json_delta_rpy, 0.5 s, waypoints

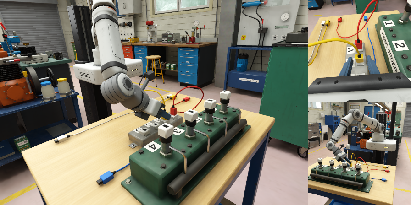R 622 -144 69, 2 77 -64, 100 -2 0, 38. Base. Camera 1015 -578 357, -65 66 -38, 72 69 -5

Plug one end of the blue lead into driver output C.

{"arm": {"position": {"x": -17.0, "y": -44.8, "z": 28.4}, "rotation": {"roll": -14.5, "pitch": -1.3, "yaw": 1.4}, "grip": 0.46}, "base": {"forward": 0.0, "left": -0.1, "turn_left": 0.0}}
